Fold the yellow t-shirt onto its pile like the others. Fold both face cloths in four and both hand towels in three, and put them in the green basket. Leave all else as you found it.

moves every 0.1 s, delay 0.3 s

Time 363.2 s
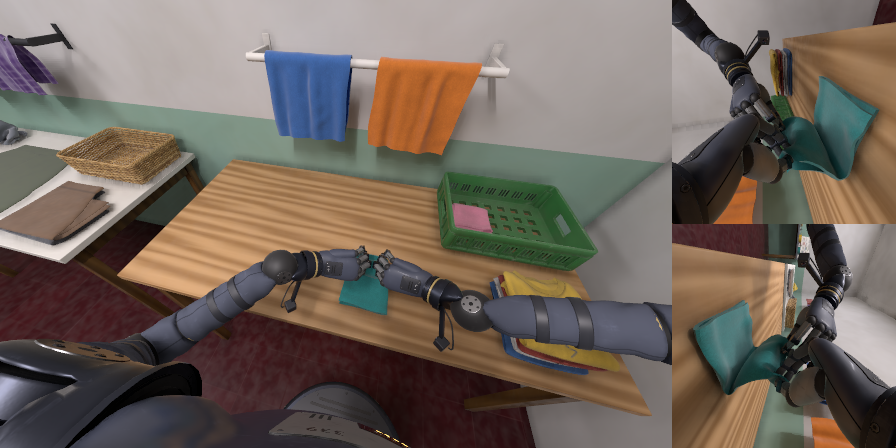C548 R532630327493551586401485501001t517542622i521559625m505557624r487554622l472556609e626569263 L512630331541552575410512541003t517459622i521439625m504440624r488444622l472442609e405620266 E514548

R495519479515500496500 L494518480515499497500
R496519483515500496500 L495519483515499497500
R497518489515500495500 L497518488515499496500
R498517493515500495500 L498517493515500496500l500501500
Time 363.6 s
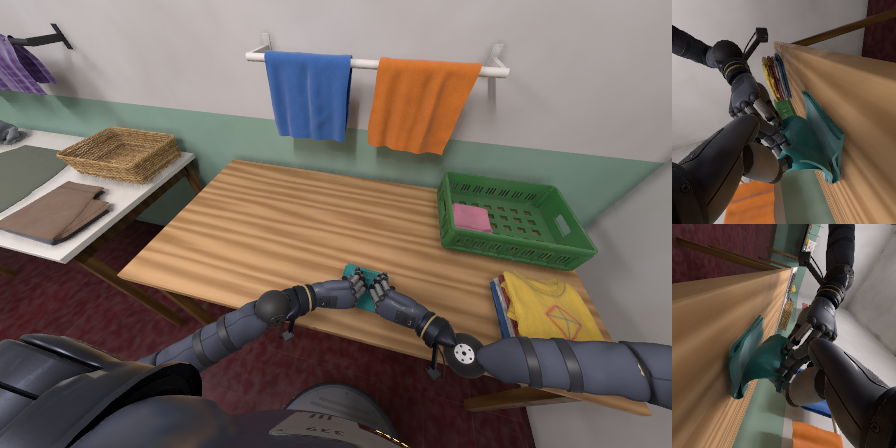C548 R530637317495531595401490498002t517542622i521560625m505557624r487554622l472556609e625582258 L509637322541533585409507541003t517458622i521439625m504441624r488444622l472442609e400619252 E514548

R499516495515500496500e489518502 L498516496515500496500
R500515497515500496500 L498514498515500496500
R500511498511500497500 L499510499512500497500
R500507499507500498500 L500506500507500499500
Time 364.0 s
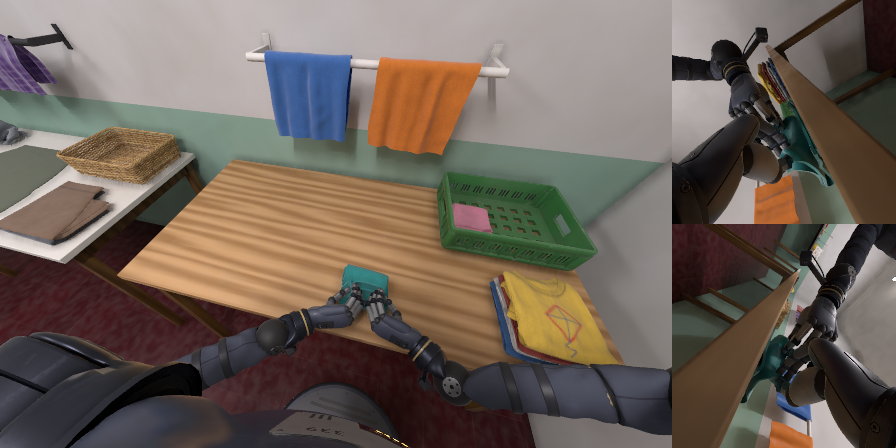C548 R529643313496509600400497496001t517542622i521560625m505557624r487554622l472556609e620591257 L509643317542510590409502542003t517458622i521439625m504441624r488444622l472443609e398618249 E514548

L500503501503500500500
R501501500501500499500
hold
hold
